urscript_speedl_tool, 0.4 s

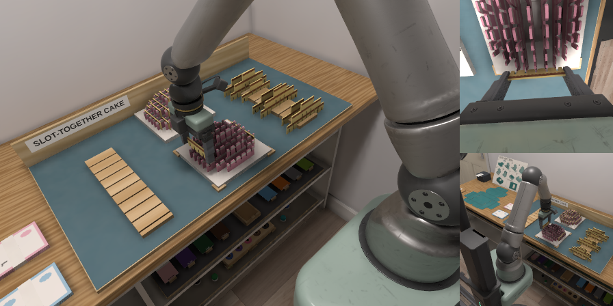R -120 519 571, 0 100 0, 66 0 -75, 89. Base. Camera 600, -5 69 72, 100 8 0

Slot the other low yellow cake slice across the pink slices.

speedl(in_tool([-0.002, -0.002, 0.008, 0.00, 0.00, 0.00]), a=5)
rq_move(62)
set_base([0.000, 0.000, 0.000])
